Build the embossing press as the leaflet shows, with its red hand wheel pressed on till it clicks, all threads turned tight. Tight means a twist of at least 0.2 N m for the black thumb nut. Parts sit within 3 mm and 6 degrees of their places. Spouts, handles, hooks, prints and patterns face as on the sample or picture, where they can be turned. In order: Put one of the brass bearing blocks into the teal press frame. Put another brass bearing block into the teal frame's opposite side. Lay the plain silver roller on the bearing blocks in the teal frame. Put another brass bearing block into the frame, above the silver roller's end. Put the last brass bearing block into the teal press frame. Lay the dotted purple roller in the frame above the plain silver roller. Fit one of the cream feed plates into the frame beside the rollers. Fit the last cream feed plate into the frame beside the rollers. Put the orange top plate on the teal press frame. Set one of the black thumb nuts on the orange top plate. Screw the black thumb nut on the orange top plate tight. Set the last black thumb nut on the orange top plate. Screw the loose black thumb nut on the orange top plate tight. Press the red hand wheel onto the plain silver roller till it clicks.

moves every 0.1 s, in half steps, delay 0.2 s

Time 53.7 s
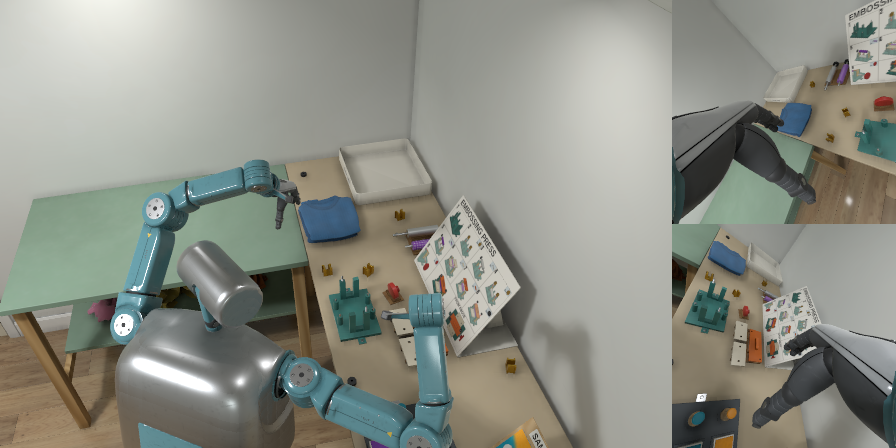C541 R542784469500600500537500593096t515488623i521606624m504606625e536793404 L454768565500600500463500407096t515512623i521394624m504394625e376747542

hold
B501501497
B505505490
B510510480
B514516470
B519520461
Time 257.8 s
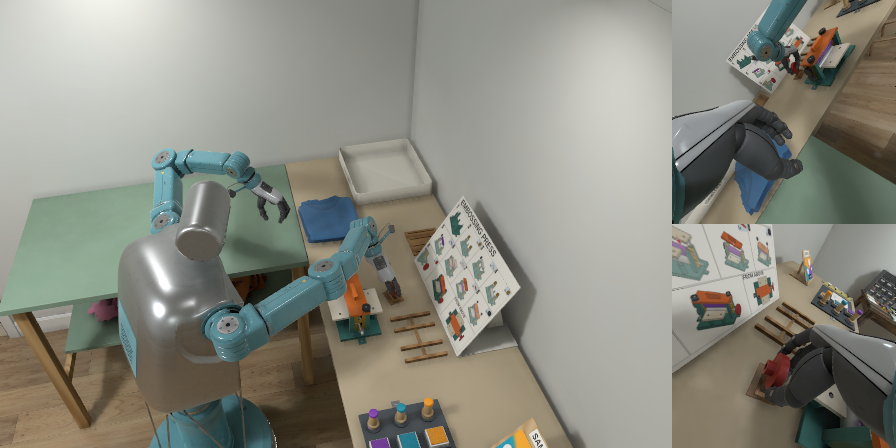C541 R531849567524596511527504404031t514517624i525580626m505546623e483792522 L434818620500600500401500516035t515478625i524428625m506428625e346786653

R479466449497464502500t504528493i497477495m500497498
R476470449497464502500i497476495
R476472449497464502500m500498499
R476474449497462502500
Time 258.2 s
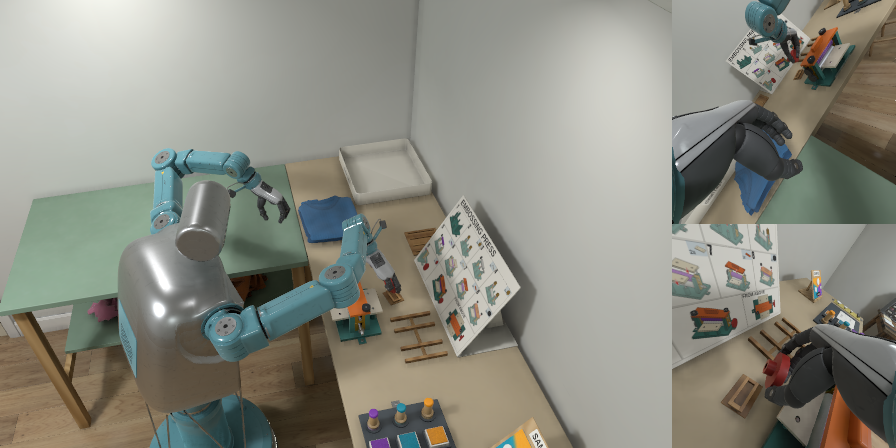C541 R528839559521597514547503412030t514518624i525580626m506546622e491783505 L434818620500600500401500516035t515478625i524428625m506428625e345786653

R476474449497462502500
R477472448497464502500
R479472449497464502500
R479472449497464502500
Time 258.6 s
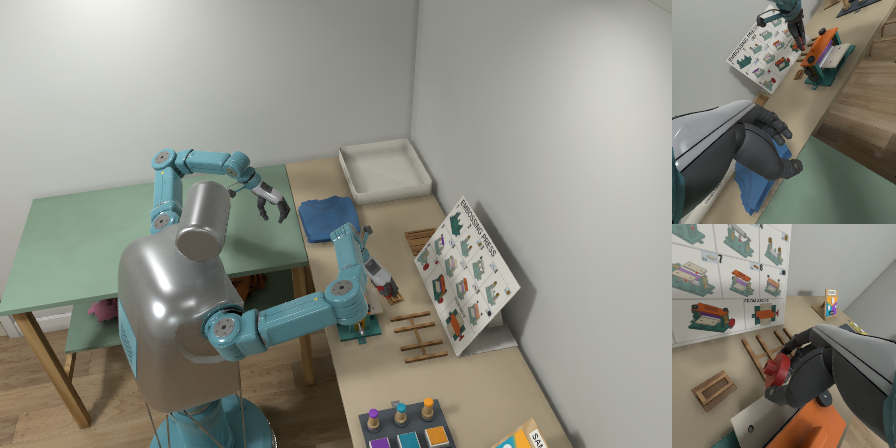C541 R522833548516597517569501428030t514518624i524580626m506545622e495777487 L434818620500600500401500516035t515478625i524428625m506428625e345786653

R479472449497464502500m500499500
R479472449497464502500
R477472451498464501500e482492418
R479472449498464501500e477494415
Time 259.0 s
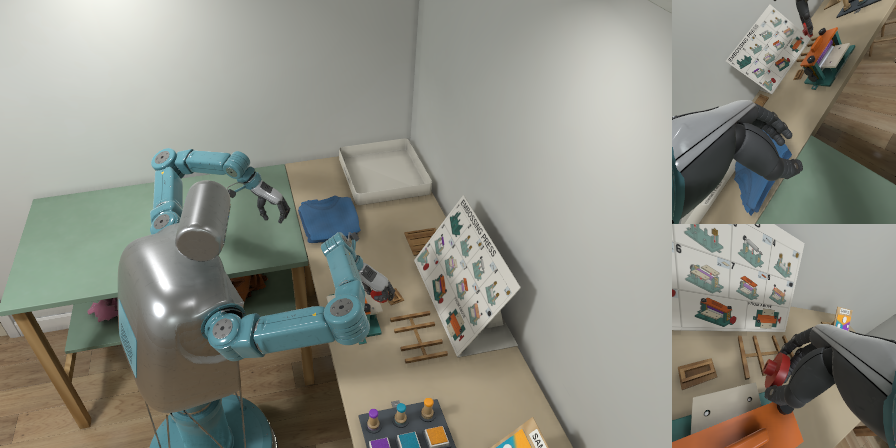C541 R517827537510598519586501449030t514518624i524580626m506545622e495774469 L434818620500600500401500516035t515478625i524428625m506428625e345786653

R479474449497464502500
R479480449497464502500m500501500
R478492452497464502500
R479506454497466499500
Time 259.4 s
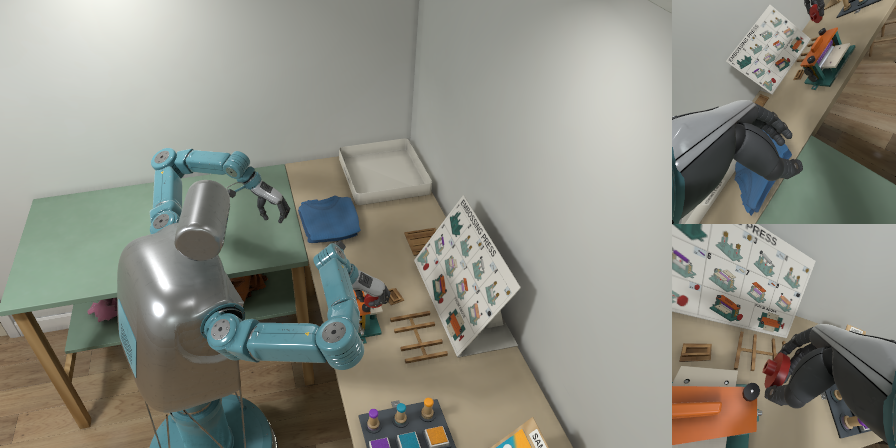C541 R512821526505598519596501474030t514518624i524580626m506545623e490774451 L434818620500600500401500516035t515478625i524428625m506428625e345785653

R483532461498472501500
R488558472497480502500
R495574484498490501500
R498578494
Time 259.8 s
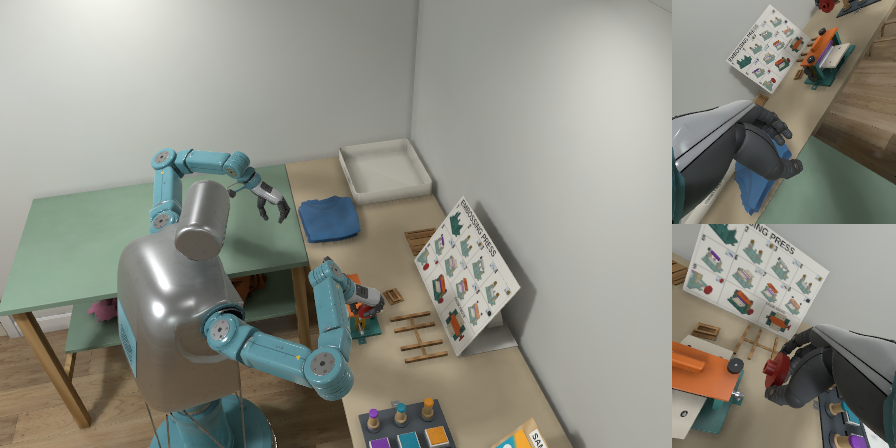C541 R508822517500598518600501498030t514518624i524580626m506546622e484780435 L434818620500600500401500516035t515478625i524428625m506428625e345785653

R500578500
R500578500
R500568500
R500552500t504527493m500501501
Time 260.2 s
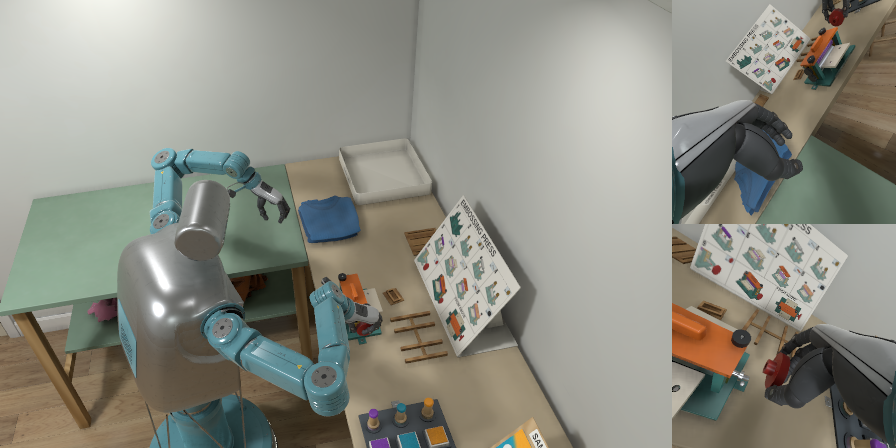C541 R507839515498598517600501502030t514518624i524580626m506546622e483787432 L434818620500600500401500516035t515478625i524428625m506428625e345785653

R500536500
R500522500
R500512500
R500506500
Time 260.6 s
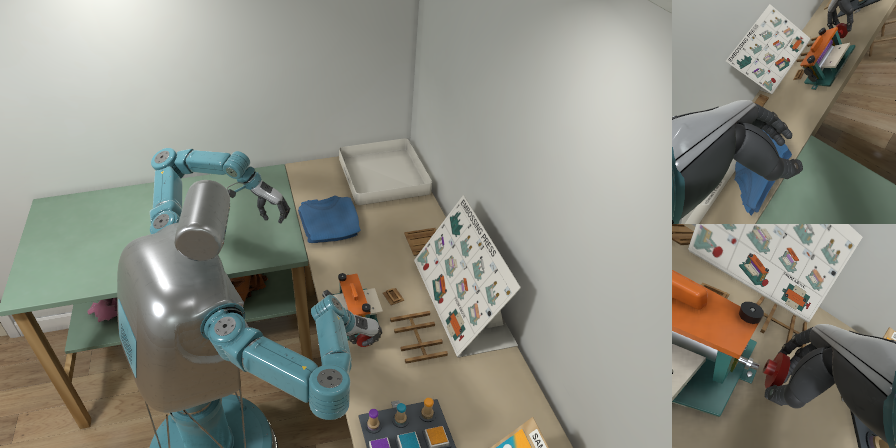C541 R507851515498598517600501502030t514518624i524580626m506546623e484792433 L434818620500600500401500516035t515478625i524428625m506428625e345785653

hold
hold
R497500507498500501500t505527493m500502501
R494500513497502499500
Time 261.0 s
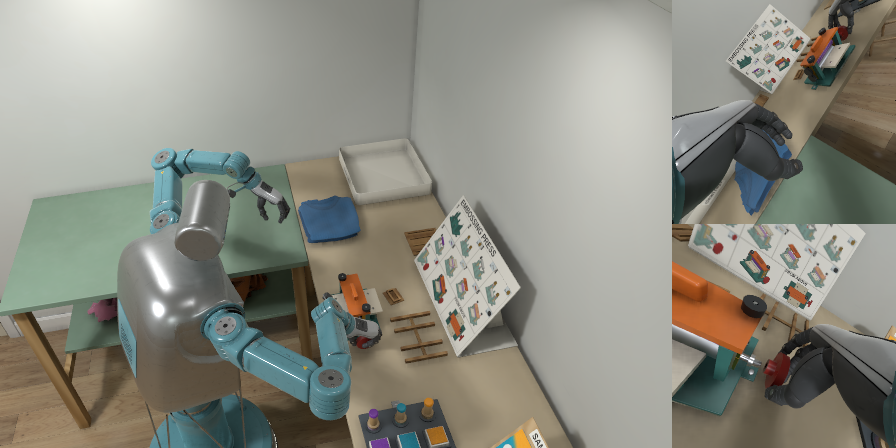C541 R507852515498598517600501502030t514518624i524580626m506546623e485792433 L434818620500600500401500516035t515478625i524428625m506428625e345785653

R494500516497502499500
R496500515
R498500511
R498500508
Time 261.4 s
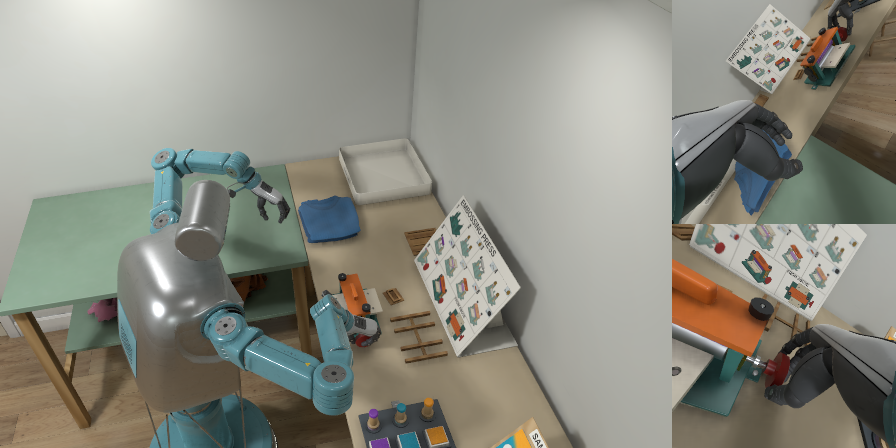C541 R506852517499599516600501501031t515518624i524580626m506547623e487792436 L434818620500600500401500516035t515478625i524428625m506428625e345785653

hold
hold
hold
R499500503
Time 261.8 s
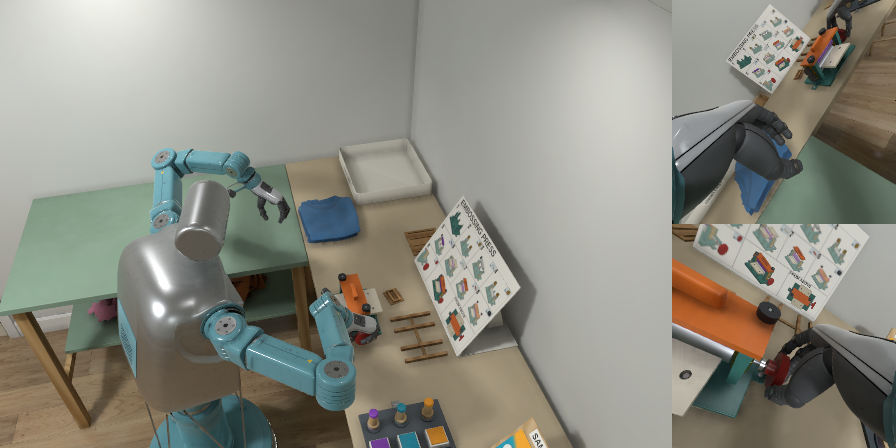C541 R506852519499599516600501501031t515518624i524580626m506547623e488792438 L434818620500600500401500516035t515478625i524428625m506428625e345785653

R499500506
R498500508500502500500e507492514
R498500511
R499500513500504500500
R497498514501504502500
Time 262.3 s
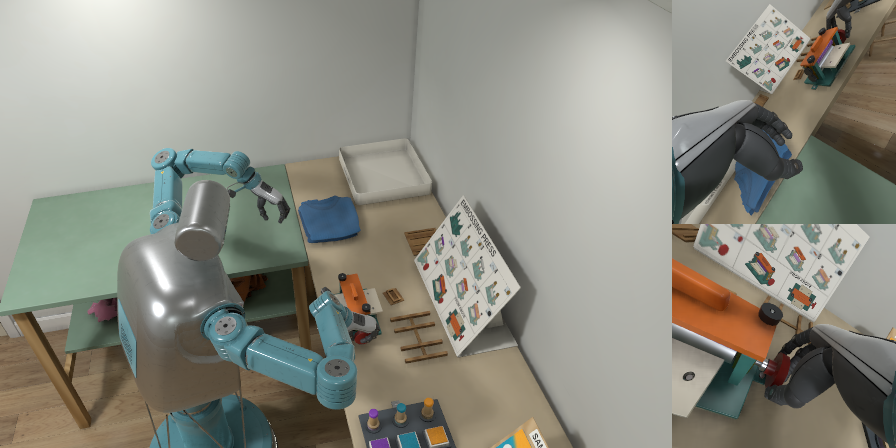C541 R506852519499599516600501501031t515518624i524580626m506547623e489791440 L434818620500600500401500516035t515478625i524428625m506428625e345786653

R496498519
R495498522503502501500
R495498522t504527493i498479497m500492495
R495498522503500501500
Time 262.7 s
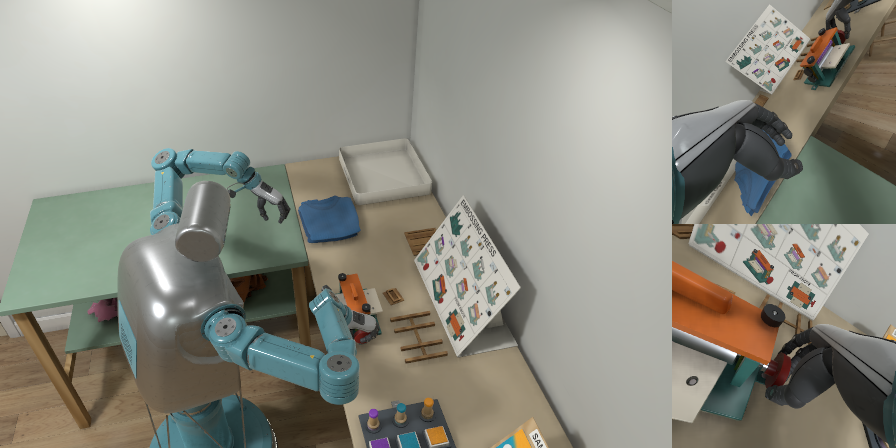C541 R506853520498599515600502498031t514519624i524581626m505548623e490790442 L434818620500600500401500516035t515478625i524428625m506428625e346786653

hold
hold
R495496522
R496496519
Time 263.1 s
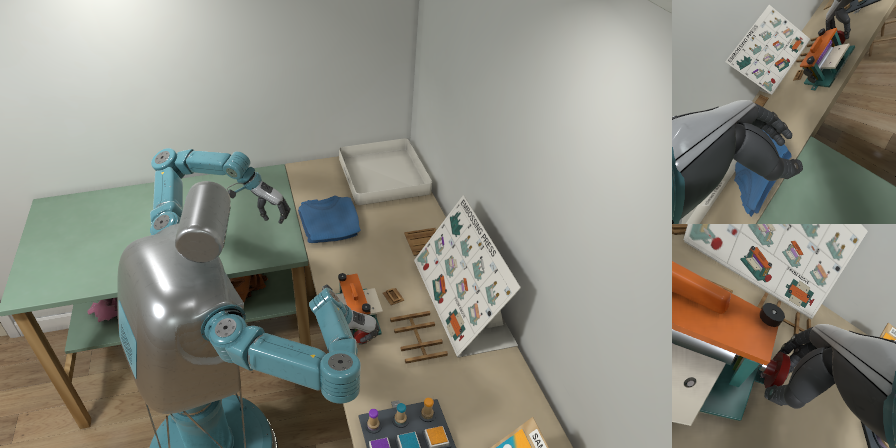C541 R506853520498599514600502496031t515518624i525580626m507548623e490790443 L434818619500600500401500516035t515478625i524428625m506428625e346786653

R497496514
R498496508
R499498503
R500498500
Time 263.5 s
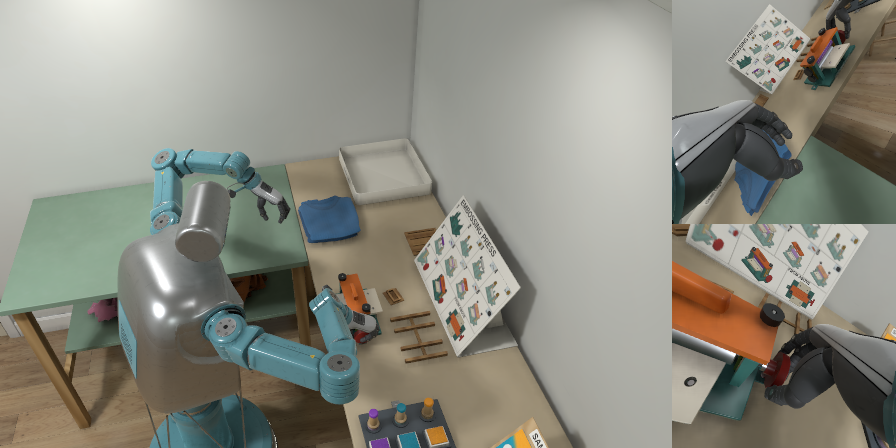C541 R506853520498599515600502497031t515518624i525580626m507548623e490790442 L434818620500600500401500516035t515478625i524428625m506428625e345786653

R501498497
hold
Rt503528493i497479496m499497498
Rm499499500
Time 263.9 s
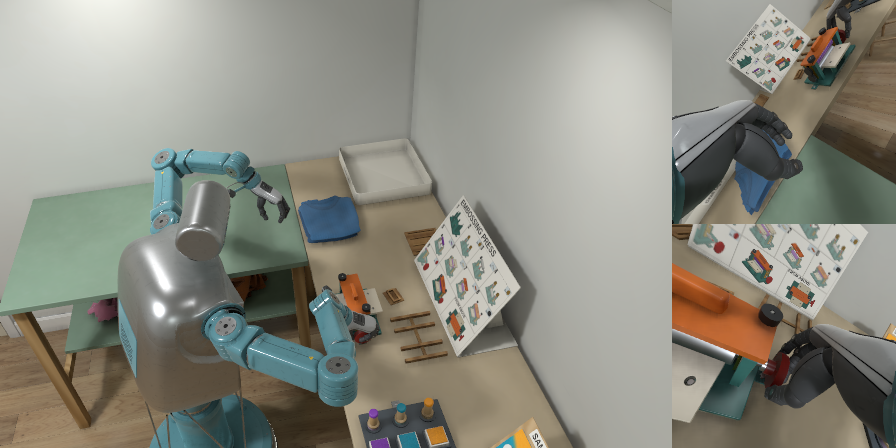C541 R506852520498599516600502498029t515518624i525580626m506544621e489791441 L434818620500600500401500516035t515478625i524428625m506428625e345786653

hold
hold
R501500497
hold
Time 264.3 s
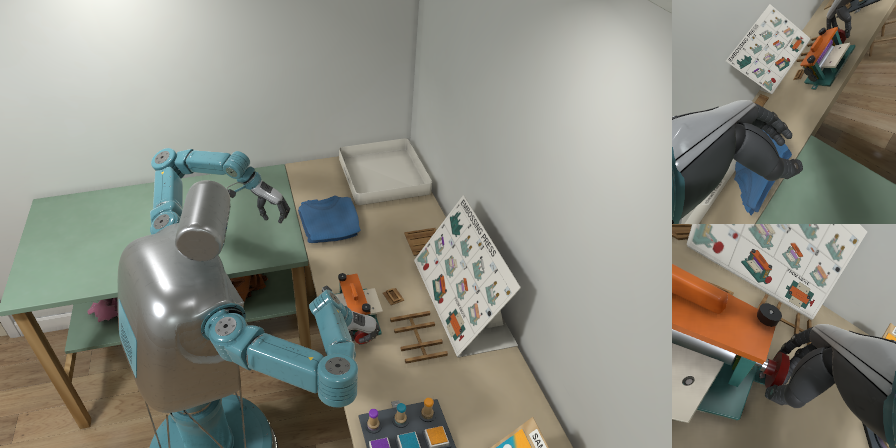C541 R506852519498599516600502497028t514519624i526581626m506543621e489791440 L434818620500600500401500516035t515478625i524428625m506428625e345786653

hold
R502500499
hold
R501500497i496477496m500501501
R501500497
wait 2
Rt503521495i497482497
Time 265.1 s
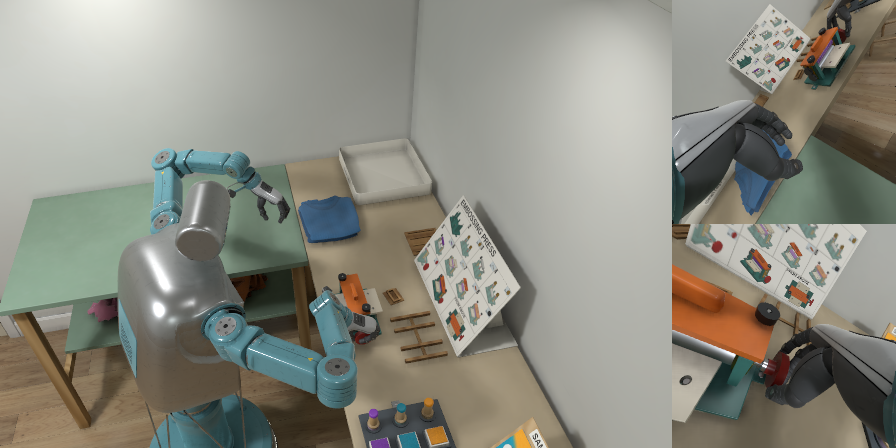C541 R506852519498599516600502497029t514519624i525581626m505543621e489791440 L434818620500600500401500516035t515478625i524428625m506428625e346786653

Rt501507499i499494500
Rt500499500i500501500
Rt500499500i500501500m500502500
Rt500499500i500502500m500503500
Rt500498500i500502500m500503500
Rt500496500i500505500m500508501
Rt501491500i499510500m500521503
Rt501488500i499514499m500527503
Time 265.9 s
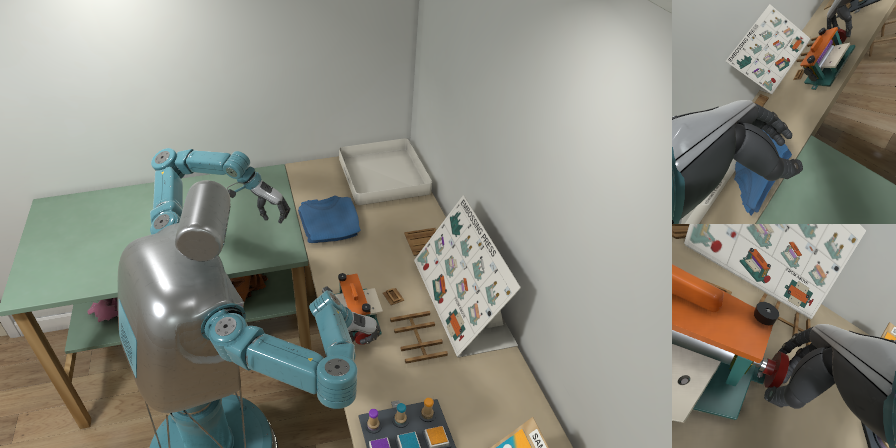C541 R506852518498599516600502497034t514516624i526584626m505546621e489791440 L434818620500600500401500516035t515478625i524428625m506428625e346786653

R500500500t501488500i499514499m501535502
Rt501494500i499507499m501525501
Ri499501500m501515500
Rt500501500i499497500
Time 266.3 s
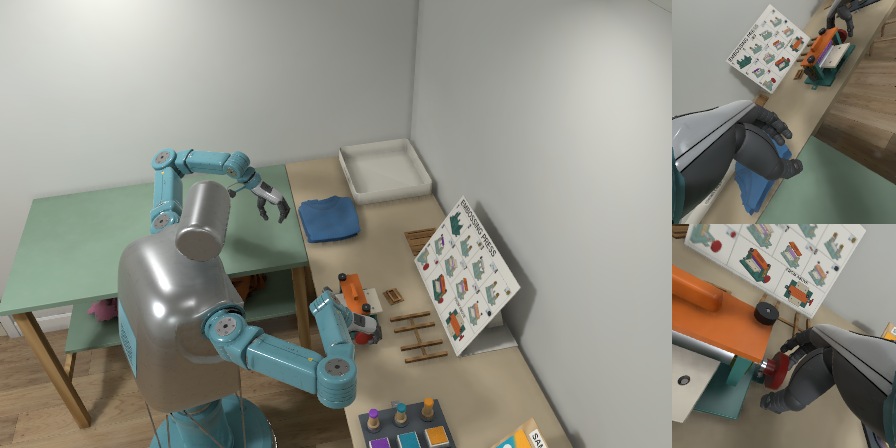C541 R506852519498599516600502497067t515505624i525599626m506575625e489791440 L434818620500600500401500516035t515478625i524428625m506428625e346786653

Ri500496500m500502500
Ri500496500
Ri500496500
Ri500496500
Ri500496500
R500496500i500496500
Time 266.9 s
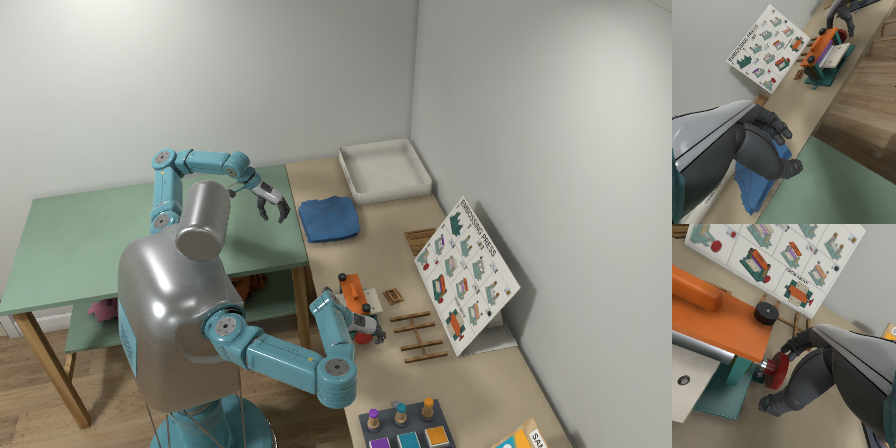C541 R506852518498599516600502497074t515503624i524595625m506590625e489791439 L434818620500600500401500516035t515478625i524428625m506428625e346786653

R500486500
R500474500
R498454501500494500500
R496440501499486498500
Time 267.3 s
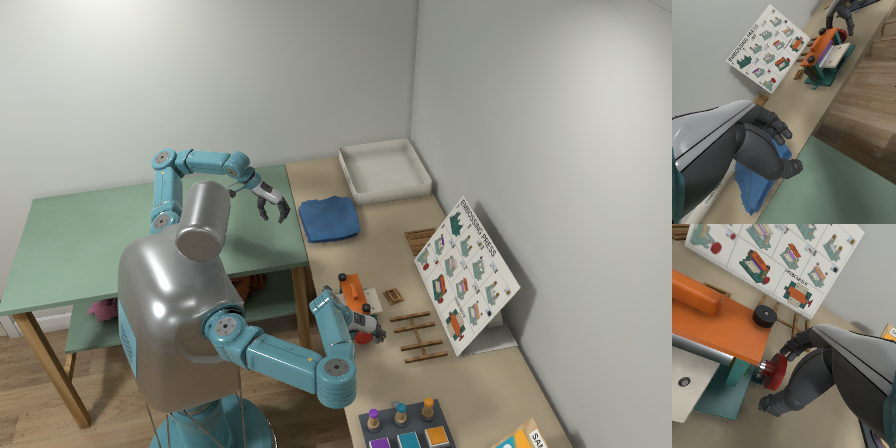C541 R506851518498599516600503497072t515503624i524591625m506590625e488791439 L434818620500600500401500516035t515478625i524428625m506428625e346786653

R491442501498476497500
R489454502496468498500e483482475
R488464503496464498500
R486472504497464495500
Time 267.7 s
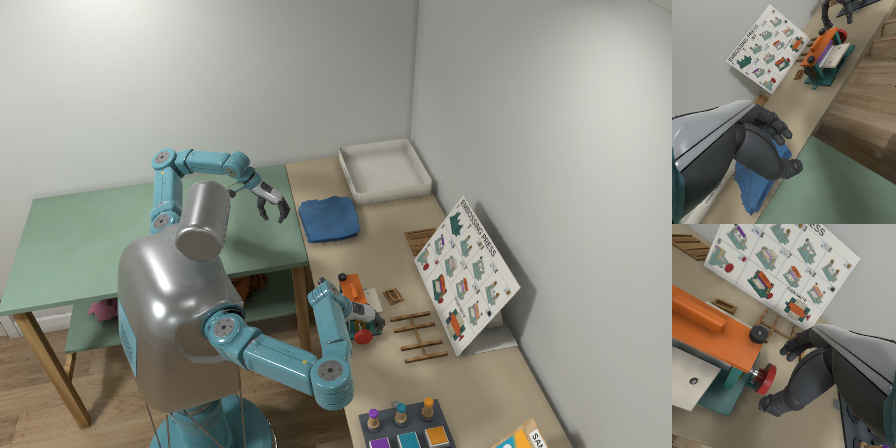C541 R505840519498599515600501507072t515503624i524590625m506590625e486787436 L434818620500600500401500516035t515478625i524428625m506428625e346786653

R486476504497464495500
R488478503496464498500
R488478503496462498500
R488478503496462498500
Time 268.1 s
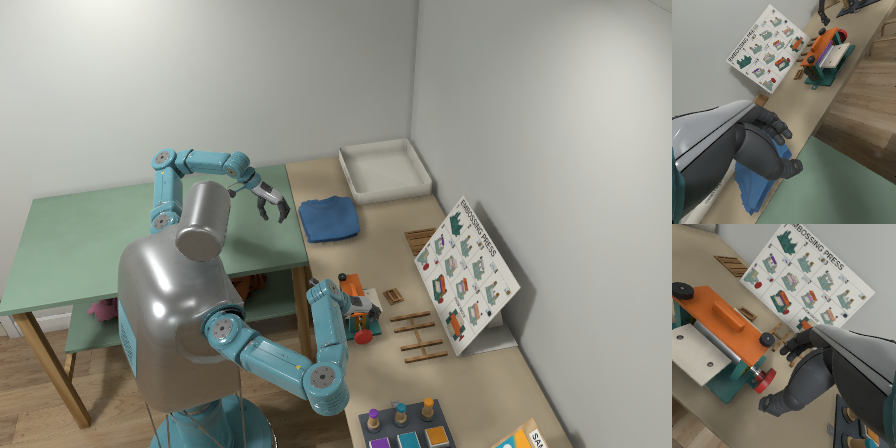C541 R502833519497599511593499536072t515503624i524590625m506590625e483786432 L434818620500600500401500516035t515478625i524428625m506428625e346786653

R487478502496462498500
R486478504498462497500
R486478504497464495500
R487478502495464496500
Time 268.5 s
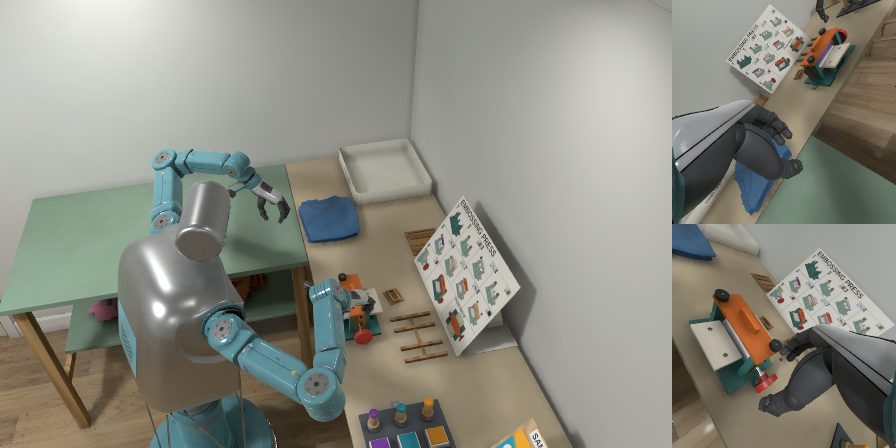C541 R499828520496600507579499561072t515503624i524590625m506590625e480786428 L434818620500600500401500516035t515478625i524428625m506428625e346786653

R485478503496462498500
R486480504496462498500
R486478504497462495500
R487480502495464496500e497490499
